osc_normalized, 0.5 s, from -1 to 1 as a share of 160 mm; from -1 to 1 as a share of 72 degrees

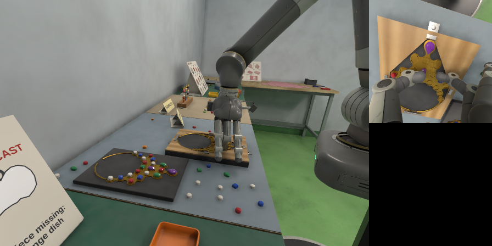R 449 110 833, 1 0 -100, -52 85 -1, 22, tips 0 -23 158, 30 123 158, 0 22 161, -30 124 157. Base. Camera 217 746 1134, 50 -80 -33, -84 -54 5

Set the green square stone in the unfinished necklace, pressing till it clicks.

[0.003, 0.298, 0.116, 0.017, 0.011, 0.043, 0.64, 0.000, 0.012, -0.015, 0.000, 0.002, -0.006, 0.000, 0.000, 0.000, 0.000, 0.000, -0.010, 0.001, 0.000, 0.001]
